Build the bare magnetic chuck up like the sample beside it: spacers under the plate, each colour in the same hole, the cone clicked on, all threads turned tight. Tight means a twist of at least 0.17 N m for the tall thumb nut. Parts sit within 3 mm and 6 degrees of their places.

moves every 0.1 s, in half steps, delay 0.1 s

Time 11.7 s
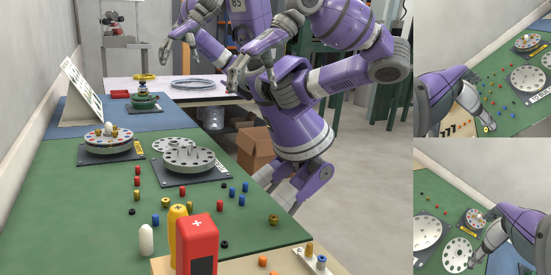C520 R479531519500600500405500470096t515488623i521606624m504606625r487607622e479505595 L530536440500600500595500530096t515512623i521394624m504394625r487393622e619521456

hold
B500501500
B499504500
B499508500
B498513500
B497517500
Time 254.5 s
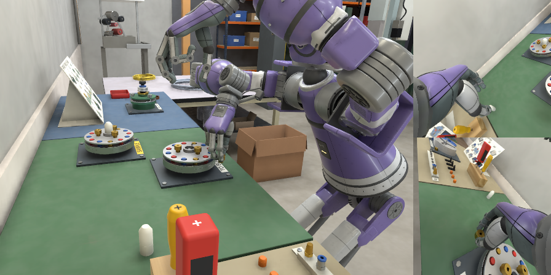C520 R511586452500600499452499412014t515531624i524561626m507559625r490542556e498546543 L492525404500600500599500510044t515483624i524423626m506424625r490460566e570520378

R442470590502506500500
R442472590500506500500
R444476590500506500500
R447486584502506500500
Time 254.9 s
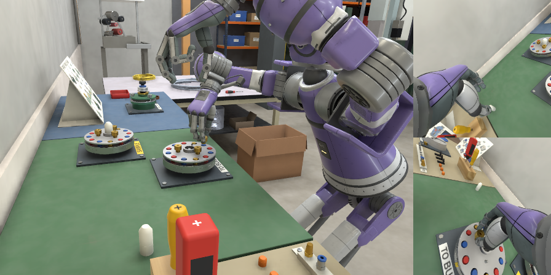C520 R498580472500600499448499415014t515531624i524561626m507559625r490543556e504546565 L492525404500600500599500510044t515483624i524423626m506424625r490460566e570520378

R460518566e533512557
R475546539e523520539
R490540517e512512518
Re503504504
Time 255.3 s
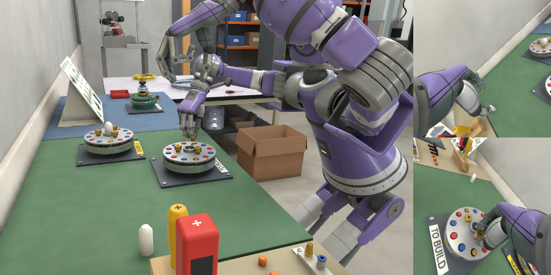C520 R491583483500600500446500416014t515531624i524561626m507559625r490543556e511549578 L492525404500600500599500510044t515483624i524424626m506424625r490460566e570520378

hold
hold
Ri498490496m499494498
hold
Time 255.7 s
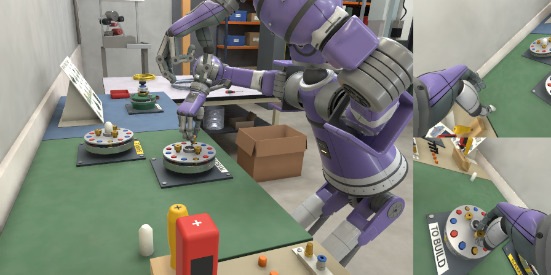C520 R491585484500600500446500416014t515531624i524561626m507559625r490543556e512549578 L492525404500600500599500510044t515483624i524423626m506424625r490460566e570520378

hold
R498502498
R496506498
R496510498
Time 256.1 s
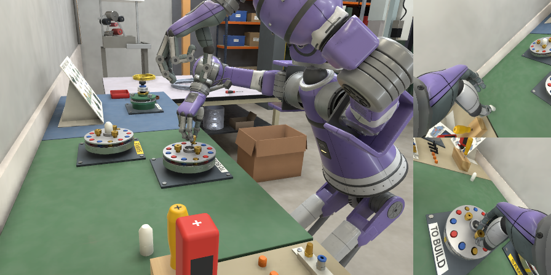C520 R491585484500600500446500416014t515531624i523561625m506558625r490543556e512549578 L492525404500600500599500510044t515483624i524423626m506424625r490460566e570520378

R498510500
R500508500
R500508502
hold
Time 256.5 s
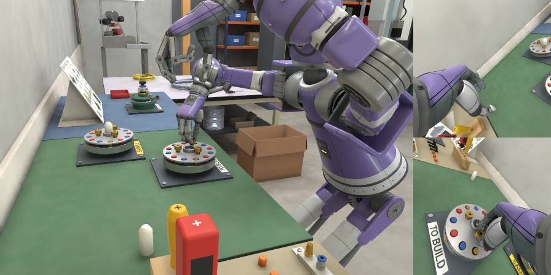C520 R490587483500600500446500416014t515531624i523561625m506558625r490543556e511550578 L492525404500600500599500510044t515483624i524423626m506424625r490460566e570520378

hold
R500500500500516498500
R500502502500536498500
R502502502500566500500
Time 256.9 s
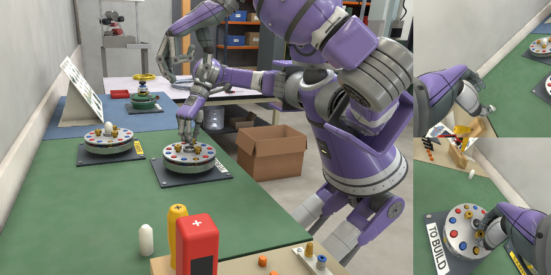C520 R490588484500600500443500418014t514530624i523560625m506558625r490543556e511550578 L492525404500600500599500510044t515483624i524424626m506424625r490460566e570520378

R502502502502592500500
R502502500502608500500
R502500500502610500500e456470404
R504500500502606500500e466442399 Le500502500
